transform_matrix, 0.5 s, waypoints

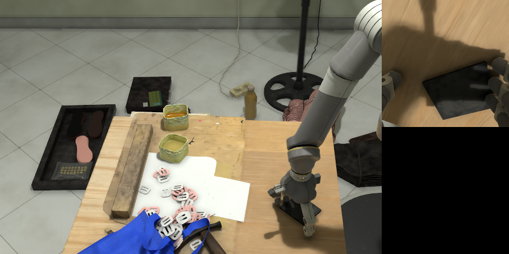R 468 -21 24, 0 0 -100, -9 -100 0, 128, tips 0 -76 176, 30 74 178, 0 75 178, -30 76 177. Camera 1095 836 1289, -25 -72 -65, -92 39 -7
matrix: 0.996 -0.088 -0.004 0.468 -0.088 -0.996 -0.001 -0.021 -0.004 0.001 -1.000 0.024; gripper: 0.128; thumb: 0.000 -0.076 0.176; index: 0.030 0.074 0.178; middle: 0.000 0.075 0.178; ring: -0.030 0.076 0.177

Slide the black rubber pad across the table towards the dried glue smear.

matrix: 0.996 -0.088 -0.001 0.469 -0.088 -0.996 0.008 -0.011 -0.002 -0.008 -1.000 0.023; gripper: 0.127; thumb: 0.000 -0.076 0.177; index: 0.030 0.075 0.178; ring: -0.030 0.069 0.179
